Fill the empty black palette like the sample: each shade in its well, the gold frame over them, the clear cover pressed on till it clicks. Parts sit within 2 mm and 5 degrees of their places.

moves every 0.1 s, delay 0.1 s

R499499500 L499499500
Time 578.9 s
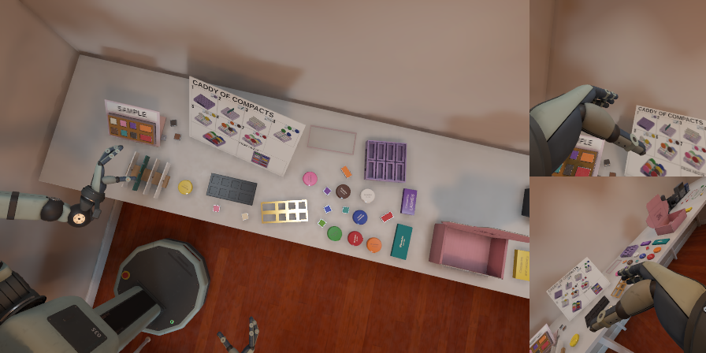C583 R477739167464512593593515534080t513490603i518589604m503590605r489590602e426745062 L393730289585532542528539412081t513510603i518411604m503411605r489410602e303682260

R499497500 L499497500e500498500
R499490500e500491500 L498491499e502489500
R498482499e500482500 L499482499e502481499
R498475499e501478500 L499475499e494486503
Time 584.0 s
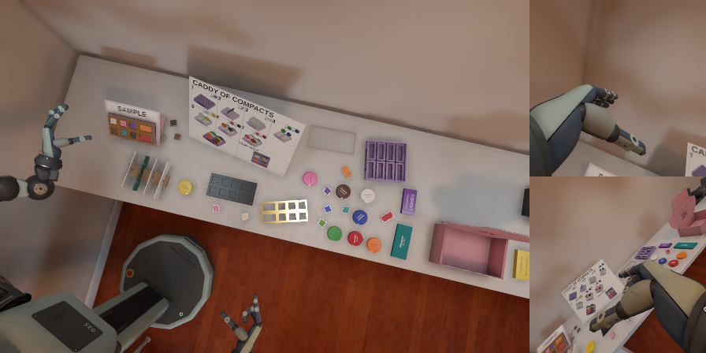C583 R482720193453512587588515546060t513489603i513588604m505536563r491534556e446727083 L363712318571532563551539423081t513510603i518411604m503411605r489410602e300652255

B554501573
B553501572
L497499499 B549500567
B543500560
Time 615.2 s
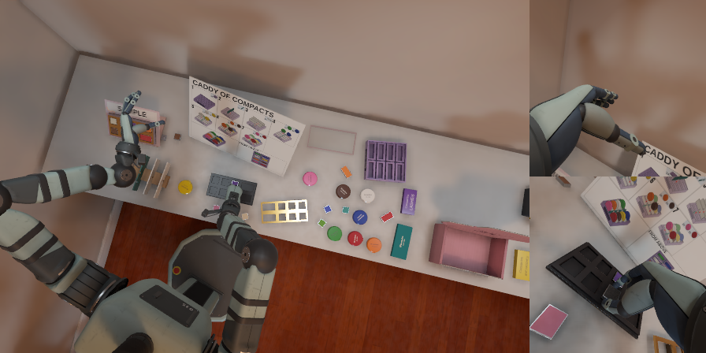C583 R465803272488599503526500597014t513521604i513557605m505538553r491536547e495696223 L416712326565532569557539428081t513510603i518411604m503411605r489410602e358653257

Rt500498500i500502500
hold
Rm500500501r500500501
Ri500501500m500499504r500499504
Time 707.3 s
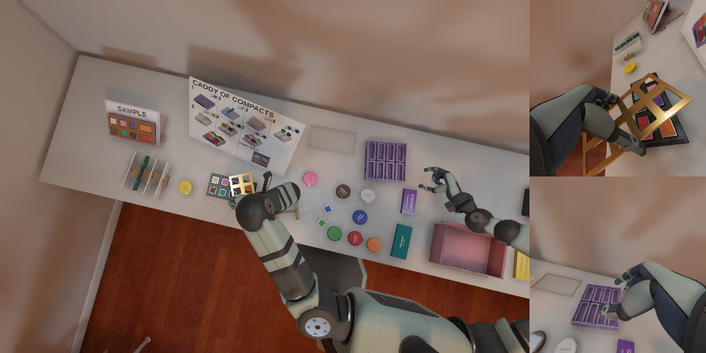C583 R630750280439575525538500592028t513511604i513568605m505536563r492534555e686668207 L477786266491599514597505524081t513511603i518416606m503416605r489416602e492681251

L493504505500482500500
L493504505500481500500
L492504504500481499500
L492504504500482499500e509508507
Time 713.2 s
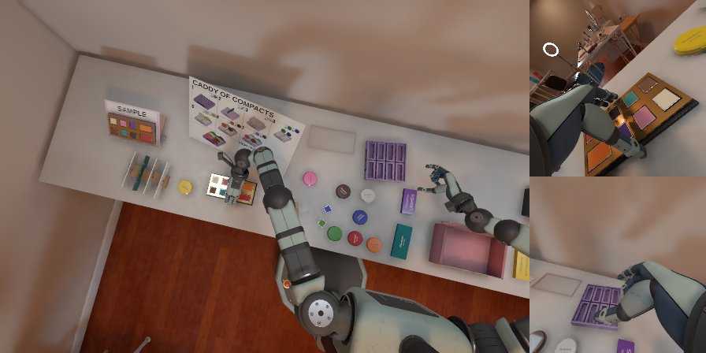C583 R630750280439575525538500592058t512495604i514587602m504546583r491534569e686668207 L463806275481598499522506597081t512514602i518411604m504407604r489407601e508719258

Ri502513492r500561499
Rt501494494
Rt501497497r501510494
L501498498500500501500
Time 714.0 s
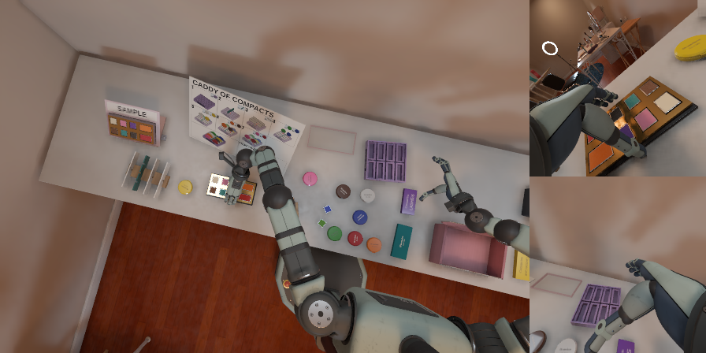C583 R630750280439575525538500592080t512469589i517610590m503610591r489611588e686668207 L463802275473596500522506597081t512514602i518411604m504407604r489407601e507713259

L503473498503501516500e506476505
L503472498503500516500e511477505
L502475498503500514500e512481504
L501479498503501512500e511485504
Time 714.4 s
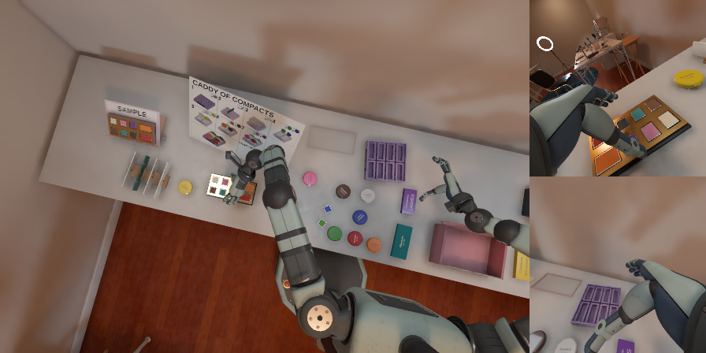C583 R630750280439575525538500592080t512469589i517610590m503610591r489611588e686668207 L463792275455589504522506597081t512514602i518411604m504407604r489407601e508704261

L501485498502501509500e511491503
L501491498501500506500e509497503
L500496498e507499502
Le503501501
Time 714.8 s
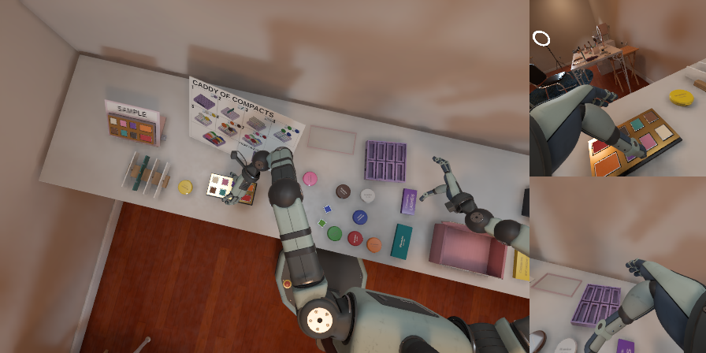C583 R630750280439575525538500592080t512469589i517610590m503610591r489611588e686668207 L463785275443582508522506597081t512514602i518411604m504407604r489407601e512699262

hold
hold
hold
B500505506
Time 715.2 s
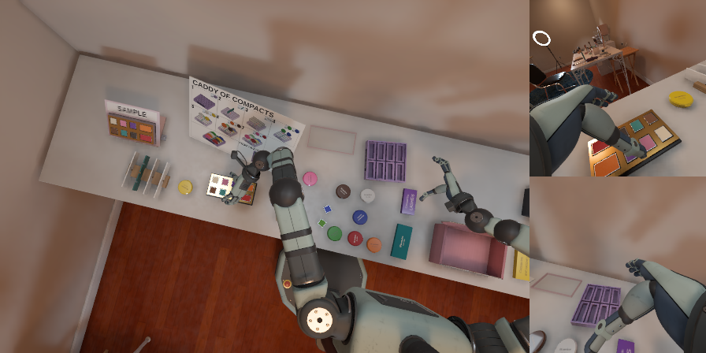C583 R630750280439575525538500592080t512469589i517610590m503610591r489611588e686668207 L463785275443582508522506597081t512514602i518411604m504407604r489407601e512698262

B498514515
B496524525
B495534535
B494542545
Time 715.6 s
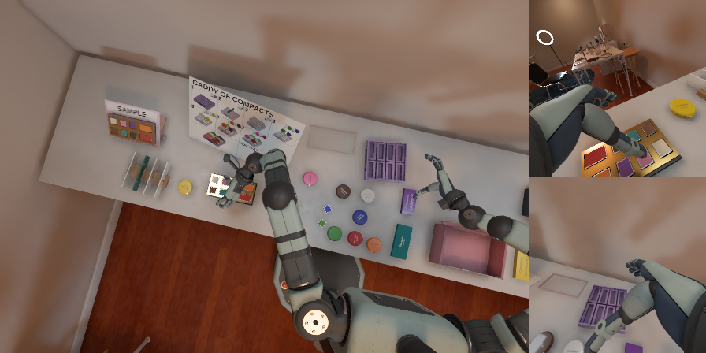C583 R621751283437574523535501594080t512469589i517610590m503610591r489611588e679668212 L455784270442581505518506598081t512514602i518411604m504407604r489407601e502699259

B492550552
B490555558
B489559562
B489561565
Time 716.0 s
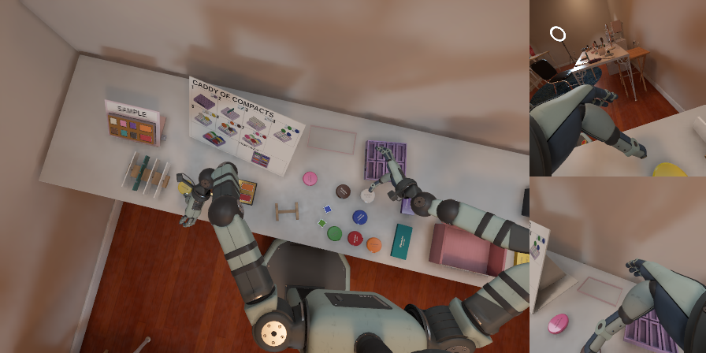C583 R580751289435575513520500598080t512469589i517610590m503610591r489611588e649668227 L418785251443582496503506600081t512514602i518411604m504407604r489407601e468698248

B489562565
B489561565
B489558561
B490553556
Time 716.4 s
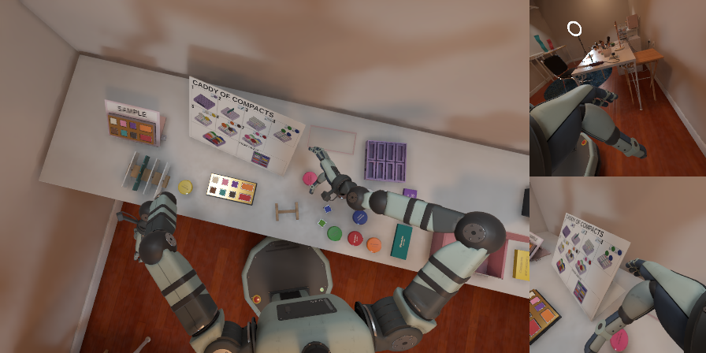C583 R528750286434575500501500600080t512469589i517610590m503610591r489611588e608668240 L376785218444582485483506598081t512514602i518411604m504407604r489407601e426698225

B492547550
B494540542
B495532533
B497522523
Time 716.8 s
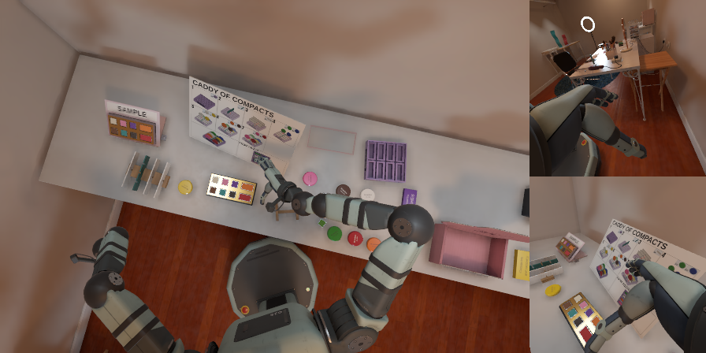C583 R488750277435575490485500599080t512469589i517610590m503610591r489611588e575668244 L348786187447582477469506595081t512514602i518411604m504407604r489407601e397698201

B498511513
hold
hold
hold
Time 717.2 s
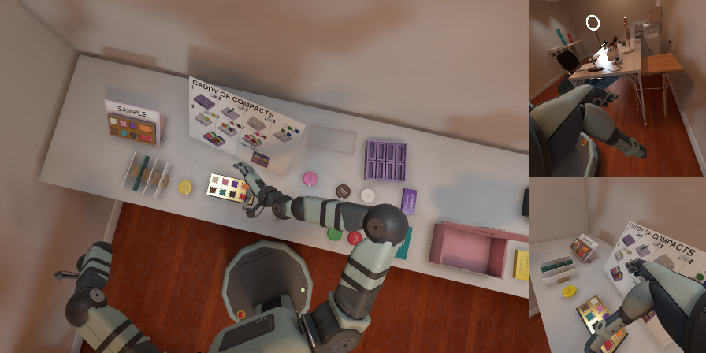C583 R477750274435575487481500598080t512469589i517610590m503610591r489611588e565668244 L341786177449582475464506593081t512514602i518411604m504407604r489407601e389698193

hold
hold
hold
hold
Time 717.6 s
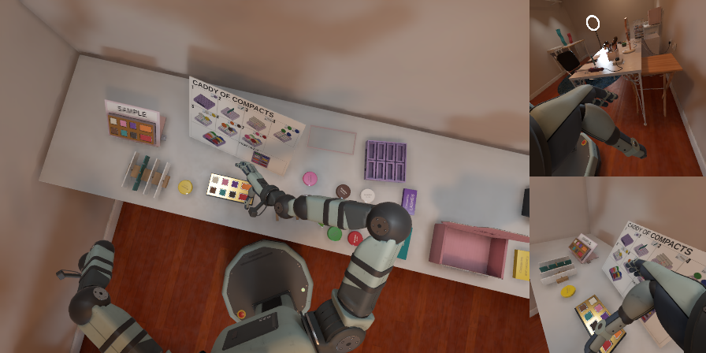C583 R477750274435575487481500598080t512469589i517610590m503610591r489611588e565668244 L342785178448582475464506593081t512514602i518411604m504407604r489407601e389699194

hold
hold
R512504499500501500500t500502501i500498501r500498502
R524508499501502499500t500504503i500496503m500498501r500496504
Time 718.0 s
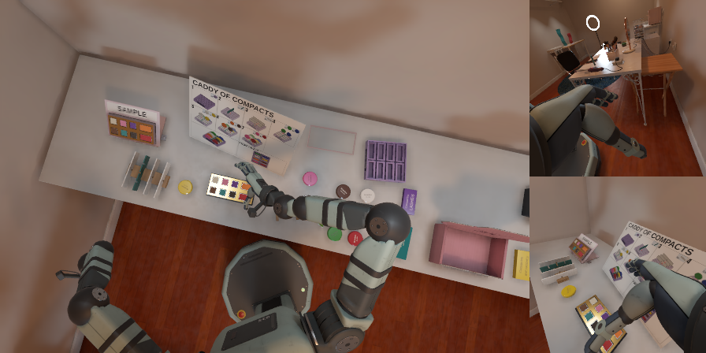C583 R478751274435575487481500598080t512469589i517610590m503610591r489611588e566668244 L342785178448582475464506593081t512514602i518411604m504407604r489407601e389699194

R538513500501503498500t500501501i500497502r500499501
R547516500501504497500t500503503i501495504m500495504r500497502
R551519499501505497500t500503503r500496503
R552519501501505498500i500495504m500496504r500495504
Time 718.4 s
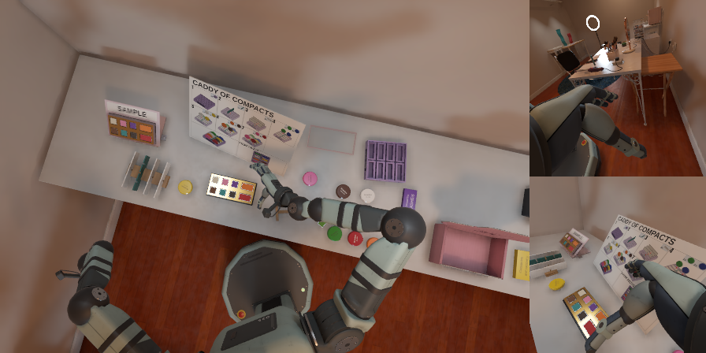C583 R492756274437577491485500599080t512471591i517606593m503608593r489608590e577672241 L342785177448582475464506593081t512514602i518411604m504407604r489407601e389699194

R551519502501505497500t500503502i500496503m500495504r500495504
R551519504501505496500t500502502i500495504m500495504r500495503
R550520508501505495500t500503502i500497502m500495503
R548520512501505494500t500503502i500497502m500496503r500497502e521514483
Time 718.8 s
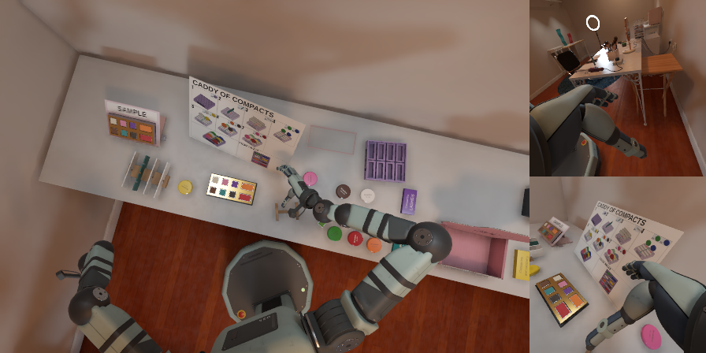C583 R514765276440580496493499600080t513475594i518601597m503602598r489602595e593680232 L342785178448582475464506593081t512514602i518411604m504407604r489407601e390699194

R546520518501505493500t500503502i500498501r500498502
R544520523501506492500t500504502i500498501m500498501r500498502
R541519527500506491500t500504503
R538519531500505490500t500504502i500497502m500497501
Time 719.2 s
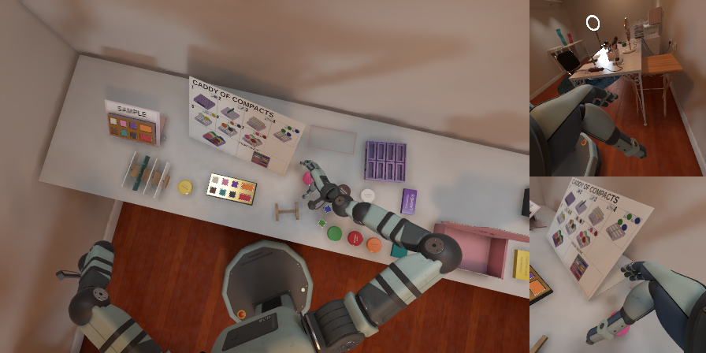C583 R534774284448585502500498600080t512479597i518598599m503598600r490599597e600684227 L342785177448582475464506593081t512514602i518411604m504407604r489407601e390699194

R533518536500505489500t500499500i500500501m500500501
R530517539500505488500t500502501i500499500
R528516542500505488500t501500500i500500499m500501500
R526516542500505488500
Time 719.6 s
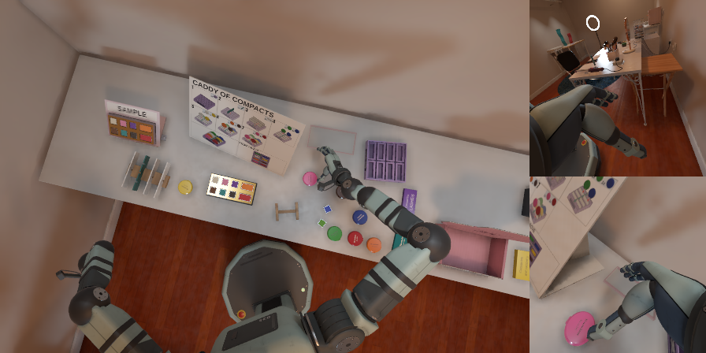C583 R550782299462592505508498600080t512481599i518597600m503598601r490598598e593685234 L342785178448582475464506593081t512514602i518411604m504407604r489407601e390699194

R524517540500505489500i500501500
R522518537500505489500
R519520532501504491500t499500500
R515521524501503493500
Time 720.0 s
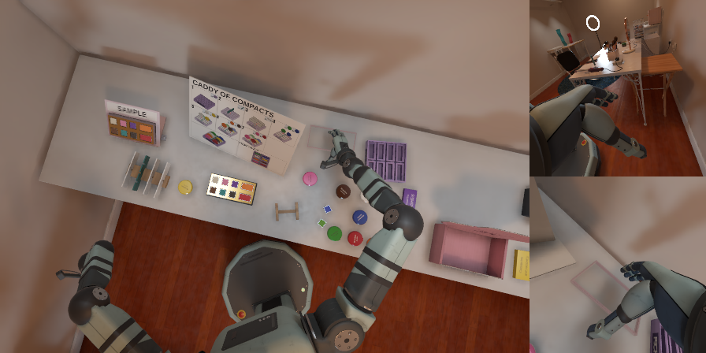C583 R561790317478597506515497599080t513482599i518597600m503598601r490598598e580691245 L342785178448582475464506593081t512514602i518411604m504407604r489407601e390699194

R509519512500502496500
R503513503
R500507499
R500503498
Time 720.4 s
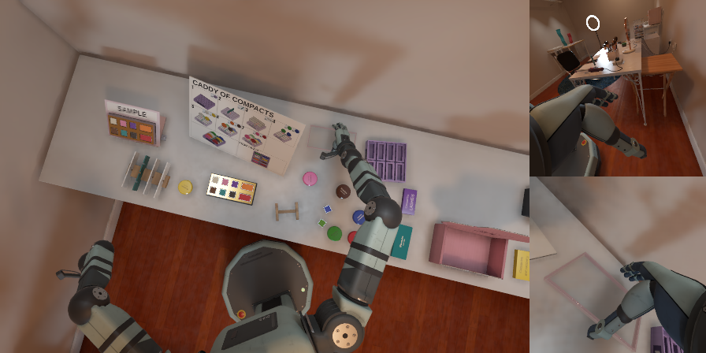C583 R566798324485599507517496598080t513482599i518597600m503598601r490598598e574700249 L342785178448582475464506593081t512514602i518411604m504407604r489407601e389698194

hold
hold
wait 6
R500498499
hold
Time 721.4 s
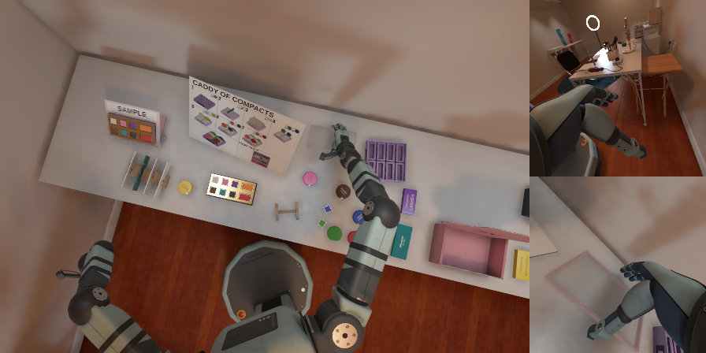C583 R566800324485599507517496598080t513482599i518597600m503598601r490598598e573701249 L342785178448582475464506593081t512514602i518411604m504407604r489407601e389699194

hold
hold
R501503503
R503507506501501500500
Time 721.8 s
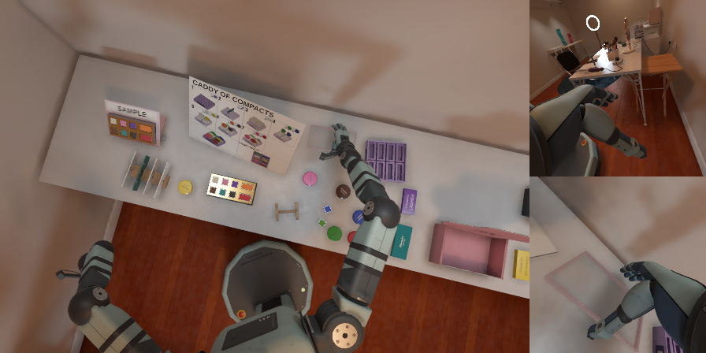C583 R566799324485599507517496598080t513482599i518597600m503598601r490598598e573700249 L342785178448582475464506593081t512514602i518411604m504407604r489407601e389699194

R502510505
R500510502
R500509500
R501507499
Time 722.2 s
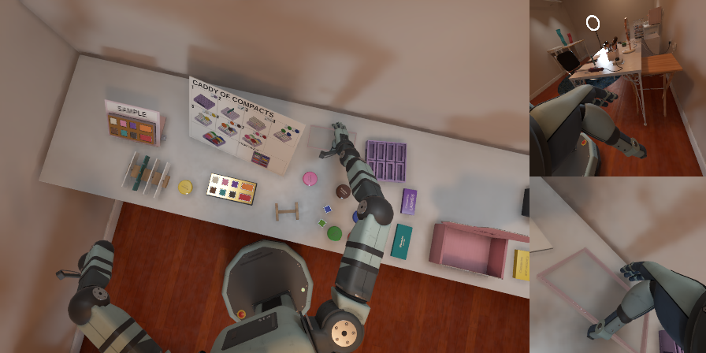C583 R566804327485599508518495598080t513482599i518597600m503598601r490598598e571707250 L342785178448582475464506593081t512514602i518411604m504407604r489407601e389699194

R500504498
hold
hold
Rt500501500i500497501m500497501r500497501
Rt500504502i500494503m500494503r500494503
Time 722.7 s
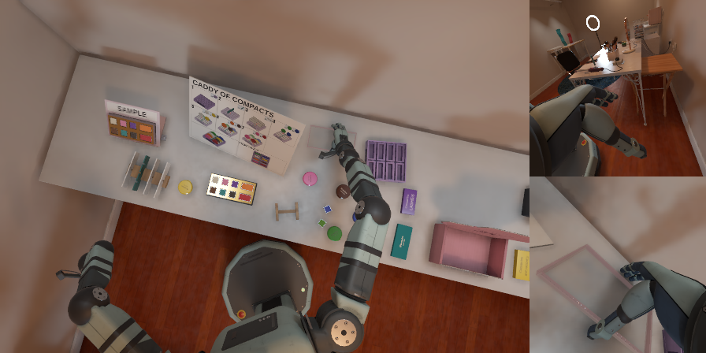C583 R566806327485599508518495598080t512482599i518597600m503598601r490598598e570708250 L342785178448582475464506593081t512514602i518411604m504407604r489407601e389699194

Ri500495503
Rt500503502m500495503r500496503
Rt500502502i500496503m500495502r500496502
Rt500502501i500495502m500495501r500495501
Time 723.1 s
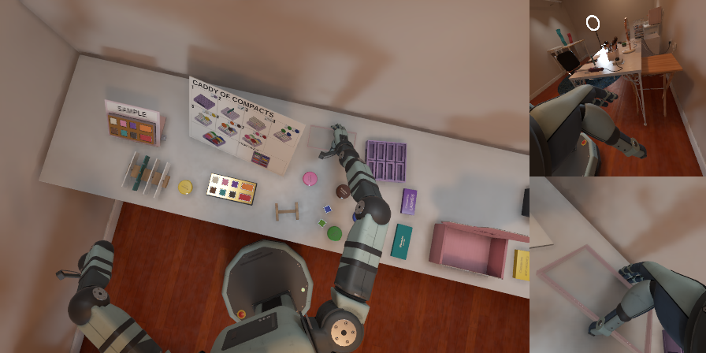C583 R566806327485599508518495598080t512486601i518592603m503591605r490592601e570708250 L342785178448582475464506593081t512514602i518411604m504407604r489407601e389699194

Rt500504502i500494502m500499500r500494501
Rt500505502i500498501r500495500
Rt500511503i500499500m500499500r500499500
Rr500499500
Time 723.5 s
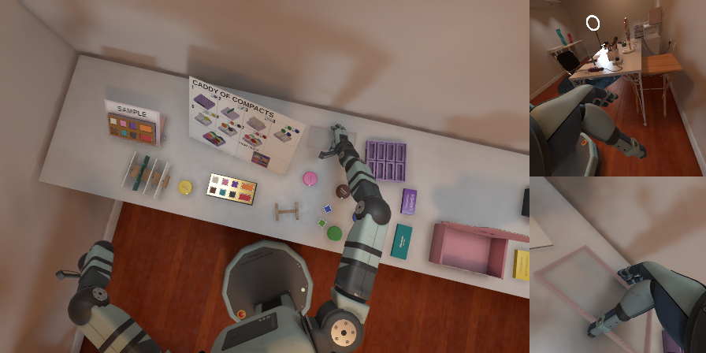C583 R566805327485599508518495598080t512484601i518589604m503590605r490588602e570708250 L342785178448582475464506593081t512514602i518411604m504407604r489407601e389699194

Ri500497501r500498501
hold
Rt499507502i500495502m500497501r500496501
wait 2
R500492499
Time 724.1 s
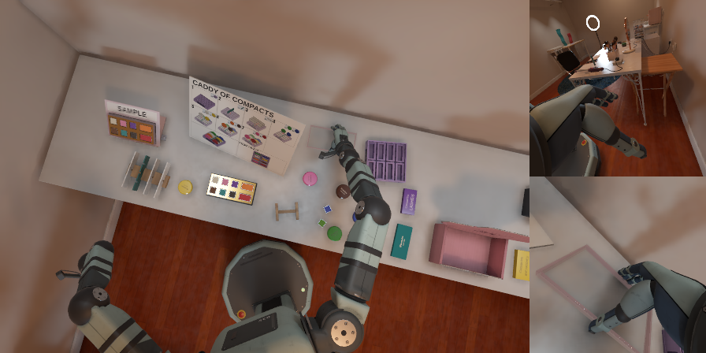C583 R566806327485599508518495598080t513487602i518590604m503590605r489589601e570708250 L342785178448582475464506593081t512514602i518411604m504407604r489407601e390699194

R500484496
R498476486
R495472473i500497501
R491474461500501500500e521465488
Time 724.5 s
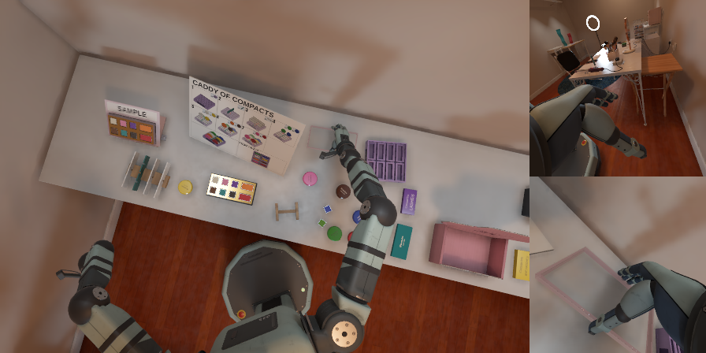C583 R566799323485599508518495598080t513487602i518590604m503589605r489589602e576697248 L342785178448582475464506593081t512514602i518411604m504407604r489407601e389698194

R489481452e524470483
R488485449e522477483
R487486449e520482483
R486487449e517485484
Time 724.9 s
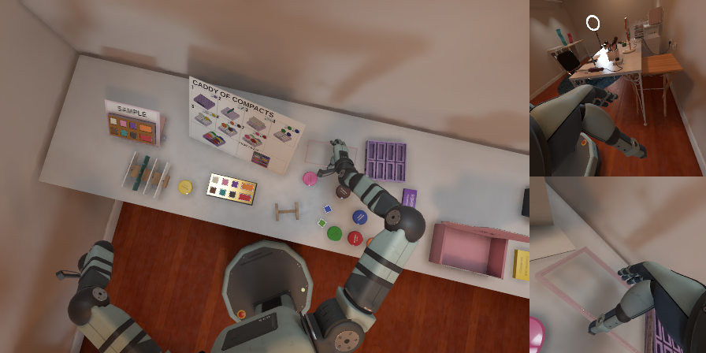C583 R562792306485599508519495598080t513486602i518590604m503589605r489589602e584687242 L342785177448582475464506593081t512514602i518411604m504407604r489407601e389699194

R483488450499501500500e513488486
R477489453
R471490457
R463493464
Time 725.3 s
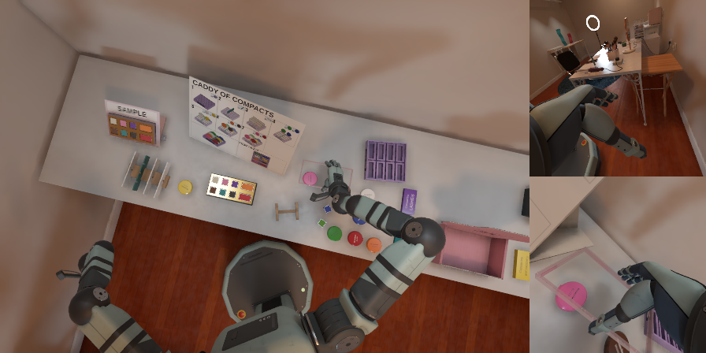C583 R552786283485599508520495598080t513486602i518590604m503589605r489589602e589681236 L342785177448582475464506593081t512514602i518411604m504407604r489407601e390699194

R456496471499501500500
R452499480
R449500488
R447502495e426507526
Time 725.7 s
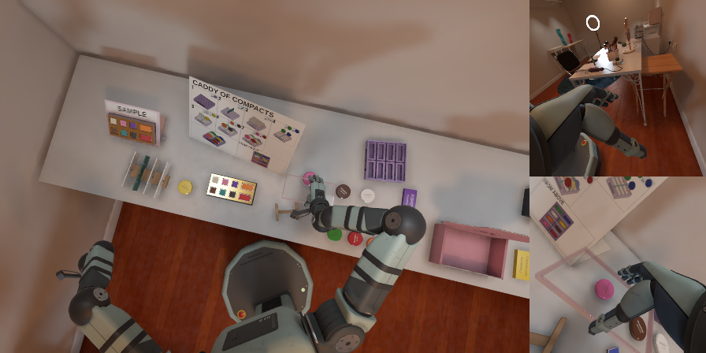C583 R536785273485599508520495598080t513486602i518590604m503589605r489589602e574679245 L342785178448582475464506593081t512514602i518411604m504407604r489407601e390699194

R447504499500501500500e429512518
R448504502t498508502i500498500r501496501e435511509
R449504503500501500500e444512503
R448504504
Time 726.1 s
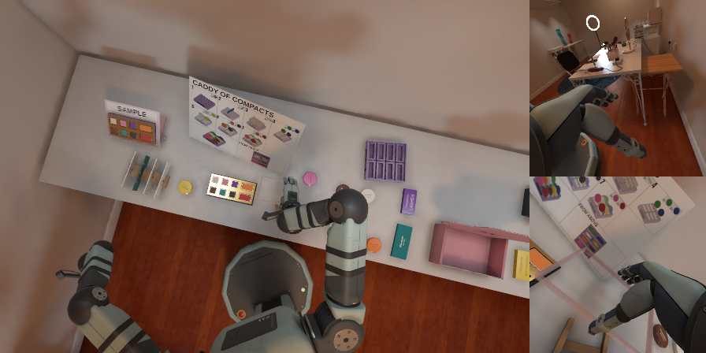C583 R510787273485599508521495598080t512487602i518590604m503589605r490589602e539684253 L342785178448582475464506593081t512514602i518411604m504407604r489407601e389699194

R448504505
R449504505
R449505505500501500500
R451506504
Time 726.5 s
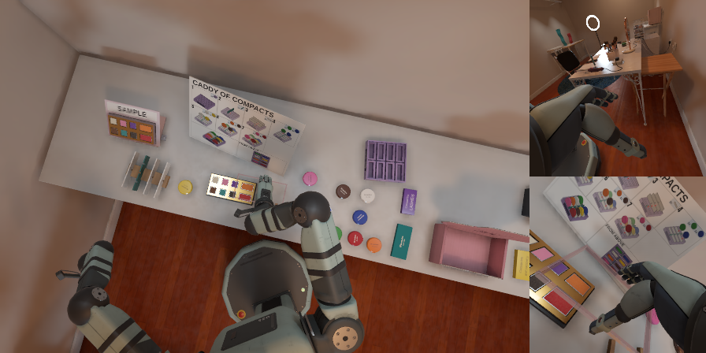C583 R490788275486599508521495598080t512487602i518590603m503590605r490589602e524688252 L342785178448582475464506593081t512514602i518411604m504407604r489407601e389698194

R454507504
R461511503
R470515502
R484515501
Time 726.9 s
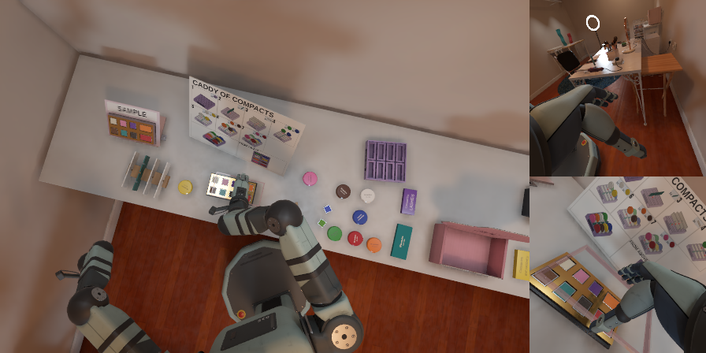C583 R470792276486599508523496597080t512487602i518590603m503590605r490589602e509694247 L341785177448582475464506593081t512514602i518411604m504407604r489407601e389698194

R496512501
R502507500
R502503499
hold
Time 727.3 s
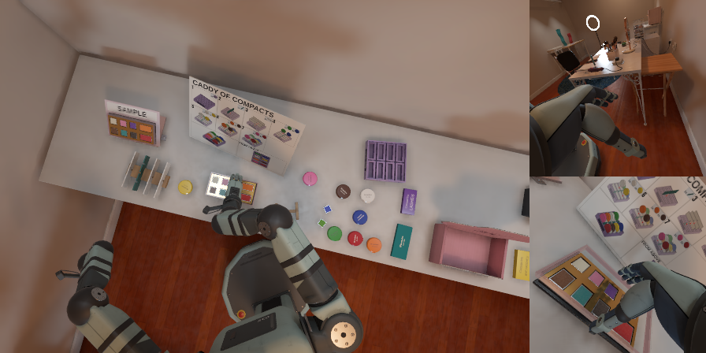C583 R465798277486599508522496597080t512487602i518590603m503590605r490589602e506700245 L342785178448582475464506593081t512514602i518411604m504407604r489407601e389698194

hold
hold
Rt500507502i499497501r500496501
hold
hold
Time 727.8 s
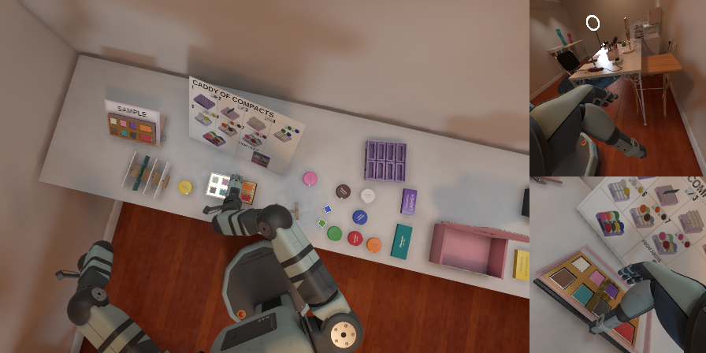C583 R465798277486599508522495597080t512487602i518590603m503590605r490589602e505700245 L342785177448582475464506593081t512514602i518411604m504407604r489407601e389698194

hold
hold
R502500500
R503500500
hold
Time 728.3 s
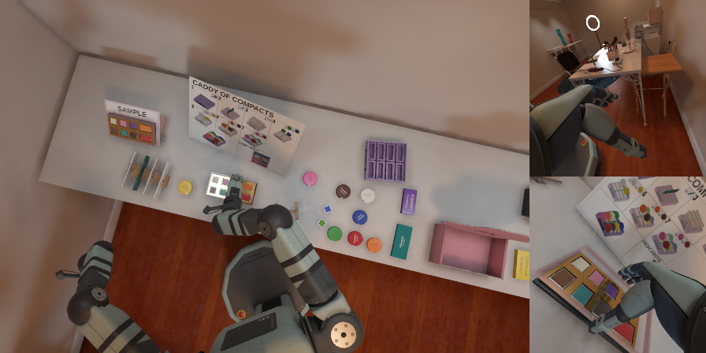C583 R465798277486599508522495597080t513487602i517590603m503590605r489589602e505700245 L342785177448582475464506593081t512514602i518411604m504407604r489407601e389698194

hold
Rt498507502i501497502
R500499500
R498499500500500498500
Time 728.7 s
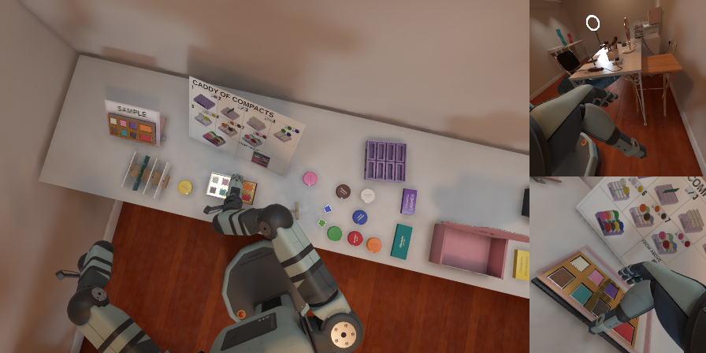C583 R466798277486599508522495597080t512487602i517590604m503590605r489589602e506700245 L342785177448582475464506593081t512514602i518411604m504407604r489407601e389698194

R496499500499499497500
R496501501499499497500
R498503501500499498500
R500505500
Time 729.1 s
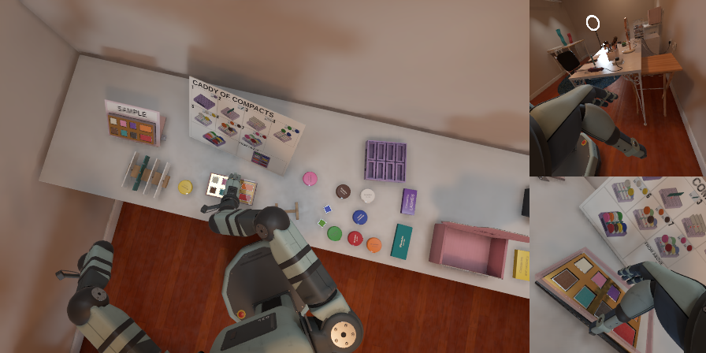C583 R464799278489599507521495598080t512486602i518590604m503589605r490589602e504701244 L342785177448582475464506593081t512514602i518411604m504407604r489407601e389698194

R501505499
R501504499
R501504499t500507502i499498500m501498500
R502503499
